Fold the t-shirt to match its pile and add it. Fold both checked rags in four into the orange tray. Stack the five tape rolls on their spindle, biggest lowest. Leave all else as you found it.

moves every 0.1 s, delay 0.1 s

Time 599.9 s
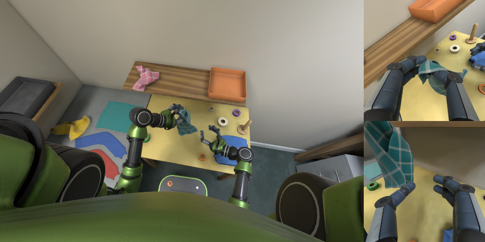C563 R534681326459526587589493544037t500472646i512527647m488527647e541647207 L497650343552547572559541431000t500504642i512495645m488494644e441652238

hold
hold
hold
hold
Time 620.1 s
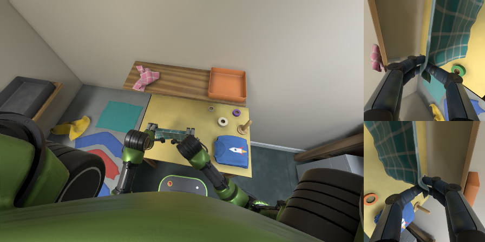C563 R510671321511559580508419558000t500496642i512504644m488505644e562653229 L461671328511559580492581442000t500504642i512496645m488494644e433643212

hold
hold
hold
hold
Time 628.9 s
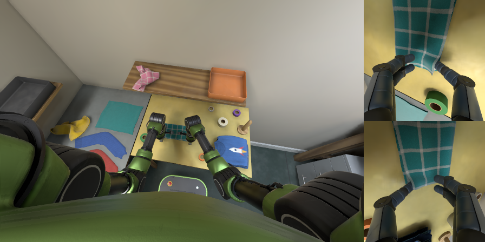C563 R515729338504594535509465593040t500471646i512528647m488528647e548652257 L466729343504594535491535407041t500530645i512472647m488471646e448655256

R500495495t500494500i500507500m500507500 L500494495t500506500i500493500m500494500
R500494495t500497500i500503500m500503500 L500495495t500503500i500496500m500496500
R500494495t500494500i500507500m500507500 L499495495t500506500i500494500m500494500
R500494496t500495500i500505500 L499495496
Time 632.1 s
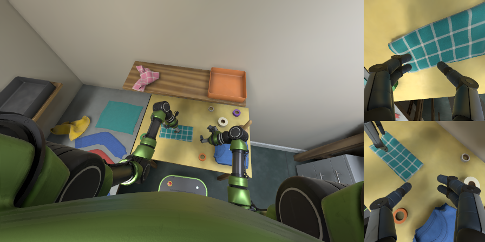C563 R538701331468575558579487560052t500465645i512534646m488534646e554654225 L482721348492600504587509452051t500535646i512466647m488466647e451653270

R510488497502509510500 L516512502499478495500
R509489497502509510500 L516516502499478495500
R507491498502508510500 L514518501499480495500
R505493499502507509500 L511518501499482496500
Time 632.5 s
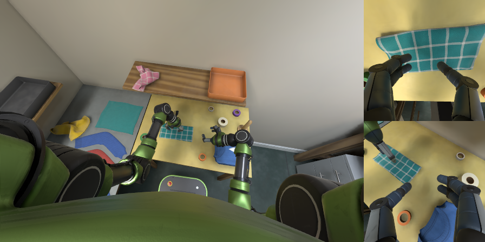C563 R540695330466570564586496550052t500465645i512534646m488534646e549652221 L487725349497600501597503475051t500535646i512466647m488466647e449651271

R503496499502506507500 L508515500500486497500
L505511499500490498500
R500499499501503502500 L503506499
L501503498500497499500
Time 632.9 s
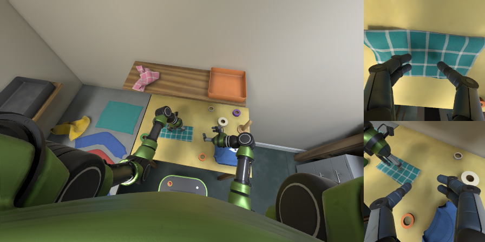C563 R542696331465567565588500548052t500465645i512534646m488534646e551653221 L489730349499600500599501487051t500535646i512466647m488466647e451653270

hold
hold
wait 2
L500501500
L500502500
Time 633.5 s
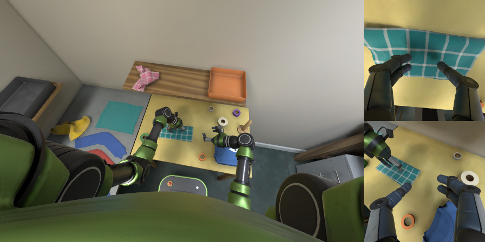C563 R540695330466567566589500546052t500465645i512534646m488534646e548651219 L489729348500600500599501487051t500535646i512466647m488466647e449651270

L500503499
L500504499
L500505499
L500506499
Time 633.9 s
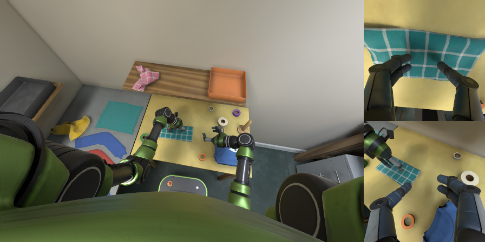C563 R540695330466567566589500546052t500465645i512534646m488534646e548651219 L489730349500600500599501487051t500535646i512466647m488466647e449651270

L499507499
L499506499
L499505499
L500504499
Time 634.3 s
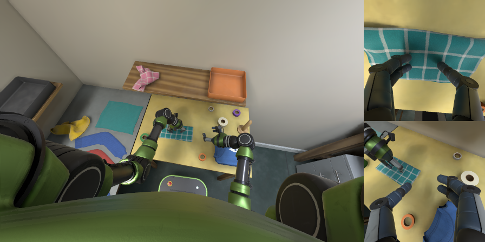C563 R540695330466567566589500546052t500465645i512534646m488534646e548651219 L488732348500600500599501487051t500535646i512466647m488466647e449651271

hold
hold
hold
R500499499 L500501499m500499500
L500502499500500501500
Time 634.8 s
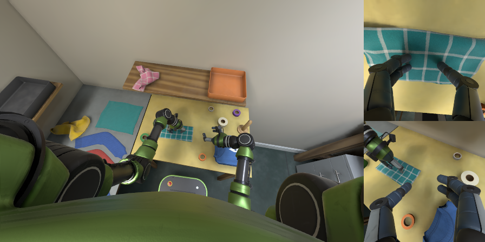C563 R540695330466567566589500546052t500465645i512534646m488534646e548651220 L489733349499600500599501487051t500535645i512466647m488466646e450651271

hold
L500503499t500501500
L499503499500500501500
hold
hold
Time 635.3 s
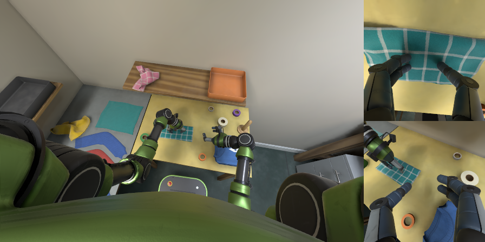C563 R541695330466567566589500546052t500465645i512534646m488534646e548651220 L489733349499600500599501487052t500535645i512466646m488466647e450651272

Li500499500
hold
Lt500501501
Lm500500501
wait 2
Lt500502501
L500502499500500500500i500501500
Lt500498500i500502500m500502500
L501502499t500494499i500505500m500506499
Lt500487497i500509499m500510498
L502502499t500481495i500514497m500515497
L502502498t500481494i500516496m500516496
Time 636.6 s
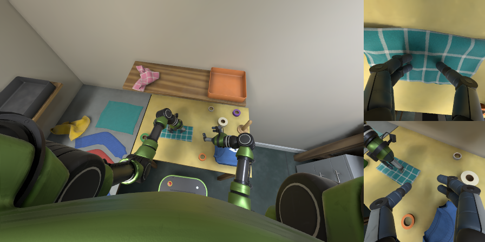C563 R541695330466567566589500546052t500465645i512534646m488534646e548651220 L489733349499600500599501487039t500527644i512471646m488472646e450651272

L503501498t500489497i500511498m500511498
L503501499t500497500i500505500m500505500
L503501499t500506503i500497502m500497502
L503501499t500511505i500493503m500492503
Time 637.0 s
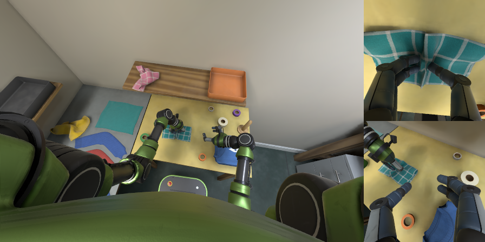C563 R542696331465567566588500547052t500465645i512534646m488534646e550653220 L491735348499600500599501488013t500514641i512483644m488484644e452652271

Lt500512505i500492503m500491503
L502502499t500507503
L502503499t500507502i500495502m500494502
L502504498t500503501i500499501m500498501
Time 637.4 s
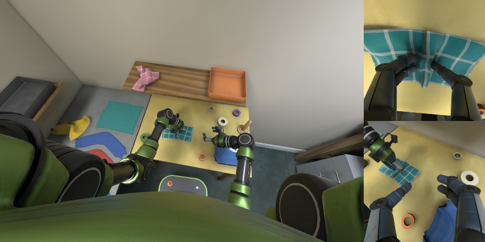C563 R541695330466567566589500546052t500465645i512534646m488534646e548651220 L491733349499600501599501487027t500522645i512477646m488478646e450651272

L502504498m500499501
L502503498t500499500i500502500m500501500
L503503498t500491497i500508498m500508498
L503502498t500483494i500515496m500514496
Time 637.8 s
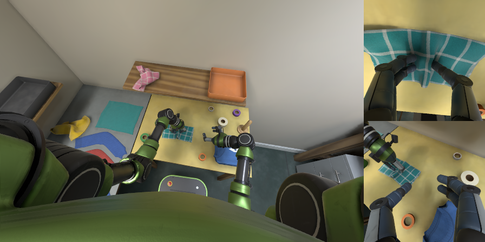C563 R541695331466567566589500546052t500465645i512534646m488534646e548651220 L491733349498600501599502487026t500521644i512477646m488478646e450651272

L503502498t500479491i500518494m500517494
L503501498t500484493i500515495m500514495
L502501498t500490497m500510498
L502501498t500493499i500507499
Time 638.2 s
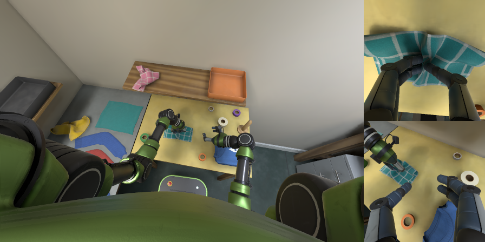C563 R542696331465567566588500547052t500465645i512534646m488534646e550653220 L493735348499600500599502488000t500507639i512490642m488489642e453652271

L502502498t500494499m500507499
Lt500491496i500509497m500509497
L503503498t500492497i500509497m500509497
Lt500490496i500510497m500510497
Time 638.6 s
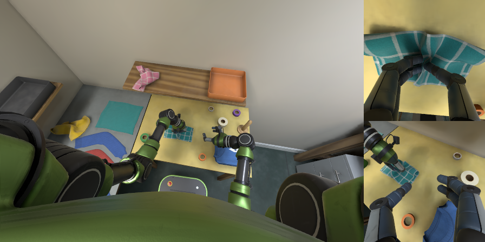C563 R541695330466567566589500546052t500465645i512534646m488534646e548651220 L493734348499600501599501487000t500506640i512490644m488490644e451651272

L503503498i500511496m500511496
L503503498t500488495i500512496m500512496
L503503498t500488494i500513495
Lm500513495
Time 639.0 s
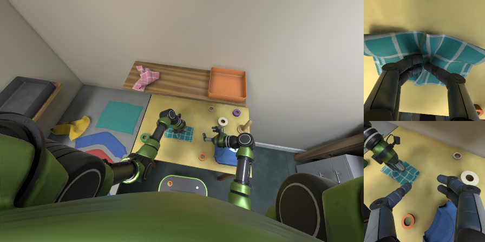C563 R541695330466567566589500546052t500465645i512534646m488534646e548651220 L494734348499600501599502487000t500506641i512489644m488490644e451651273

Lt500487494
hold
L500502498
hold
hold
Li500514495
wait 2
L500499499t500487493
L500498498
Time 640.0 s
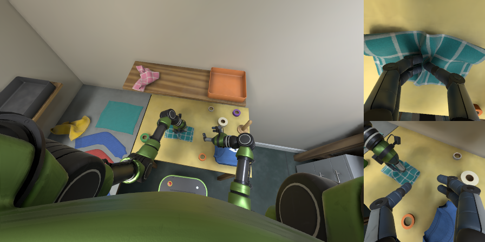C563 R541695330466567566589500546052t500465645i512534646m488534646e548651220 L494733348499600501599501487000t500506641i512490645m488490645e451651272

L500494498m500514494
L500489498i500514494
L499483499500500499500
L499479499t500486493
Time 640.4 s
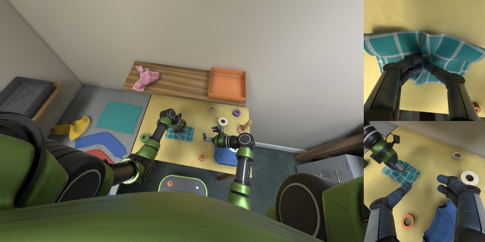C563 R542696331465567566588500547052t500465645i512534646m488534646e550653220 L495732348499600500599501488000t500506642i512490645m488490644e453653270

L499477499
L500477499
L500477499
L500477499499501499500
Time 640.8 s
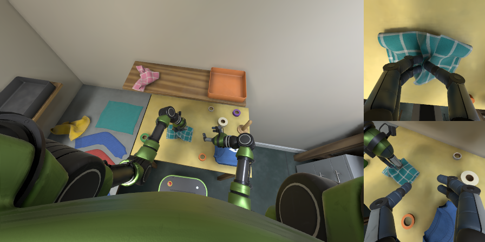C563 R541695330466567566589500546052t500465645i512534646m488534646e548651219 L494723348500600500599501487000t500506642i512490645m488490644e450652269

L499477498
L499477498
L499477497500500500500
L500477497
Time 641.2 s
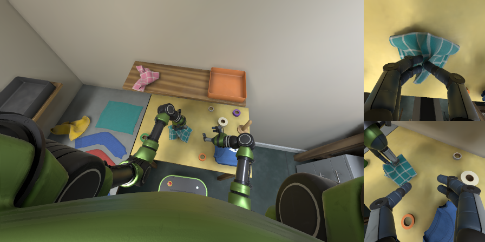C563 R540695330466567566589500546052t500465645i512534646m488534646e548651219 L494716347500600500599500486000t500506642i512490645m488490644e449652268

L500477495
L500477495
L499477495501500500500
L499477495
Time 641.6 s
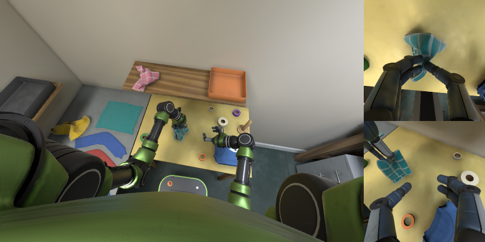C563 R540695330466567566589500546052t500465645i512534646m488534646e548651219 L494709346500600500599500486000t500506642i512490645m488490644e449652266

L499478495
L499478494
L499478494501499499500
L499478493
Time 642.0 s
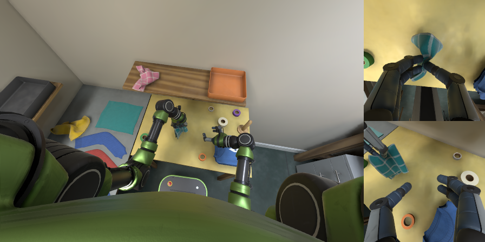C563 R541695330466567566589500546052t500465645i512534646m488534646e548651220 L494702345500600501599500486000t500506642i512490645m488490644e448652265

L500477493
L500477492
L500477492
L500479492501499499500
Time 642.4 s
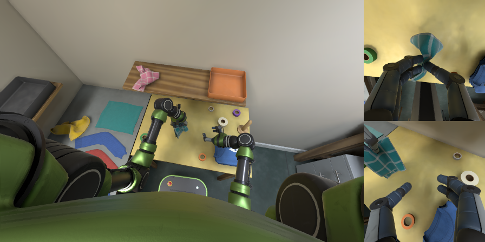C563 R541695330466567566589500546052t500465645i512534646m488534646e548651220 L494695342501600502599499487000t500506642i512490645m488490644e448653263

L500480493
L500483493
L500486494
L500490496
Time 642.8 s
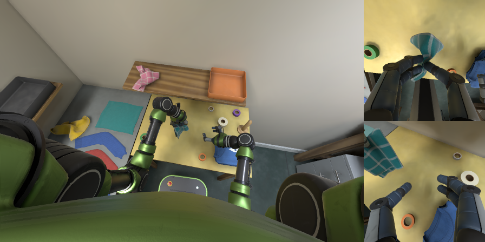C563 R540695330466567566589500546052t500465645i512534646m488534646e548651220 L494689340502600503599498488000t500506642i512490645m488490644e447653262

hold
hold
hold
hold
L499496498
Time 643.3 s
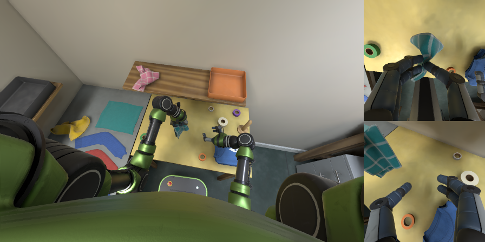C563 R540695330466567566589500546052t500465645i512534646m488534646e548651220 L494688340502600503599498488000t500506642i512490645m488490644e448653262

L500492498501500499500
L501485497502499499500
L501479497503499498500
L502473496503499498500
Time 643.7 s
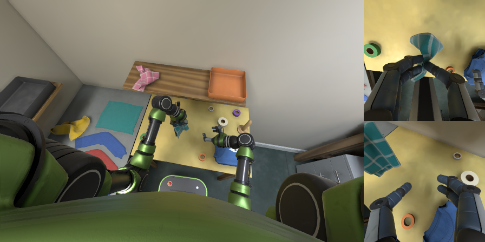C563 R540695330466567566589500546052t500465645i512534646m488534646e548651219 L494684340503600504599498488000t500506642i512490645m488490644e447653261

L502468496504499497500
L503465496504498497500
L503464496505498497500
L504464496505498496500
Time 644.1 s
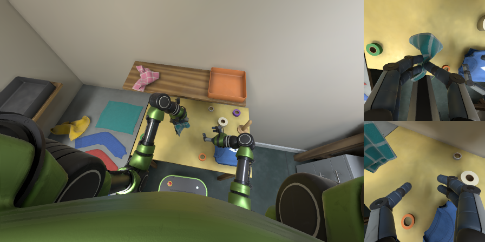C563 R540695330466567566589500546052t500465645i512534646m488534646e548651220 L495673339506599509599495490000t500506642i512490645m488490644e447653261

L504464497505498496500
L504464497505499496500
L505463498505499497500
L505464498504499497500
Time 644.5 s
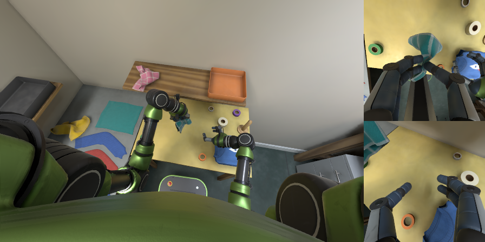C563 R540695330466567566589500546052t500465645i512534646m488534646e548651220 L497660338510598516599491491000t500506642i512490645m488490644e448653262

L506464499504498496500
L506464499504498496500
L506464500504498496500
L506464500504499496500
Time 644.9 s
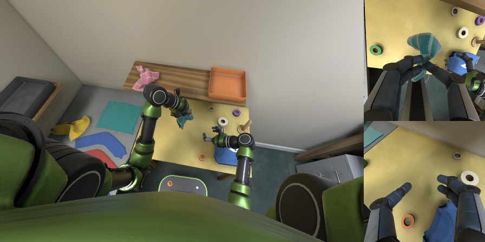C563 R540695330466567566589500546052t500465645i512534646m488534646e548651220 L499650338514597519599487493000t500506642i512490645m488490644e449652266

L507464501504499496500
L507465502504499497500
L508464504503500497500
L508465505
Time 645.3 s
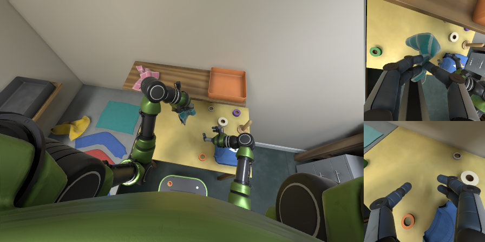C563 R541695330466567566589500546052t500465645i512534646m488534646e548651220 L502638340518595524598484493000t500506642i512490645m488490644e452651272

L509465507502500498500
L509466509
L510467511502500499500
L510469514502501499500
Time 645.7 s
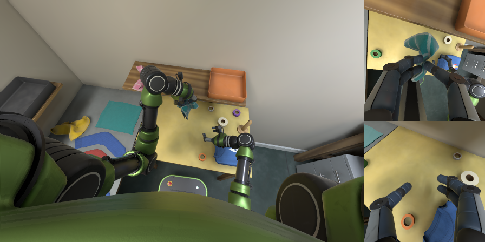C563 R540695330466567566589500546052t500465645i512534646m488534646e548651219 L504628342519595525598483493000t500506642i512490645m488490644e457648282

L511471517502501498500
L512476521
L513481525500501500500
L513487529499501501500
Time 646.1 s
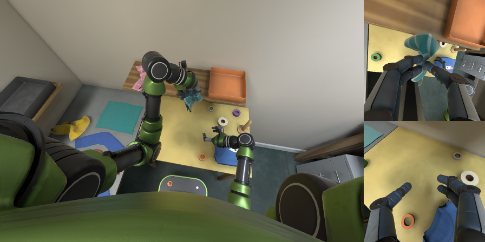C563 R540695330466567566589500546052t500465645i512534646m488534646e548651219 L509620350520594526598482491000t500506642i512490645m488490644e461643292

L512490532499501502500
L511493533499501502500
L510494533499501503500
L509495533498501503500
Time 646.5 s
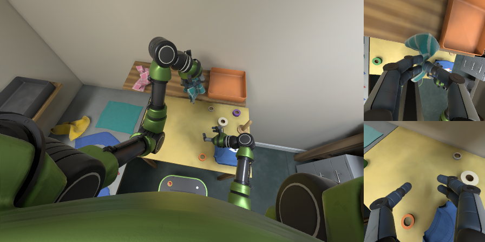C563 R542696331465567566588500547052t500465645i512534646m488534646e550653220 L513619360518595525598484492000t500506642i512490645m488490644e467638301

L509496533
L510497534498501502500
L511497534498501503500
L513498533498501504500
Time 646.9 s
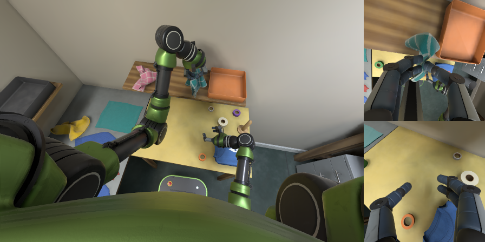C563 R542696331465567566588500547052t500465645i512534646m488534646e550653220 L516618371515597522599487491000t500506642i512490645m488490644e469632308

L514499532498501505500
L515500531498501506500
L516501530498501507500
L516501527498501507500
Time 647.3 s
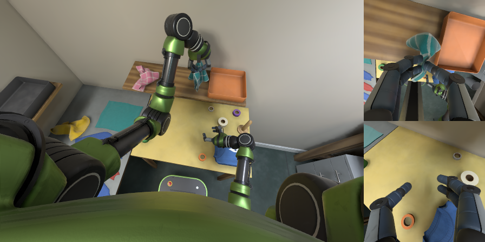C563 R542696331465567566588500547052t500465645i512534646m488534646e550653220 L521618382509598518599493490000t500506642i512490645m488490644e474624315

L515502524498501506500
L511502518498501505500
L508502512
L504501506
